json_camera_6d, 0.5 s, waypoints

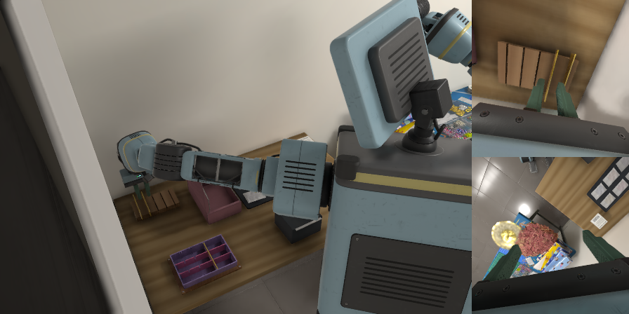R 497 -239 1226, 5 77 63, -97 -12 22, 110. L -332 133 1437, 6 78 63, -90 31 -30, 22. Base. Camera 1075, -5 -77 -63
{"right": {"position": [0.497, -0.239, 1.226], "rotation": [-0.244, 0.624, -0.742, -0.968, -0.116, 0.221], "gripper": 0.110}, "left": {"position": [-0.332, 0.133, 1.437], "rotation": [0.432, 0.548, -0.716, -0.900, 0.310, -0.305], "gripper": 0.022}, "base": [0.000, 0.000, 0.000]}

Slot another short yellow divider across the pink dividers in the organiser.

{"right": {"position": [0.497, -0.239, 1.226], "rotation": [-0.244, 0.624, -0.742, -0.968, -0.116, 0.221], "gripper": 0.110}, "left": {"position": [-0.331, 0.163, 1.462], "rotation": [0.432, 0.554, -0.711, -0.900, 0.308, -0.307], "gripper": 0.022}, "base": [0.000, 0.000, 0.000]}
